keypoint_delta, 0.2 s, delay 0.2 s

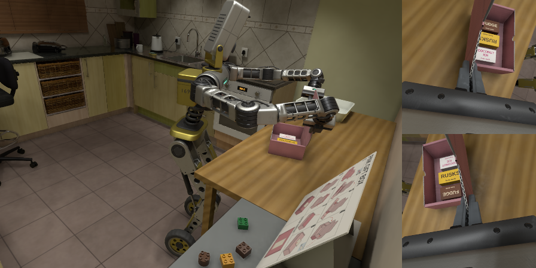R 517 436 992, 19 74 64, 96 1 -30, 2. L 619 438 1287, -26 75 -62, -93 -2 36, 2. Base. Camera 611, 3 44 90, 100 -7 0

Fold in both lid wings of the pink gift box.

R480501511540500488528500483 L477501505539502486533502497 B500500500
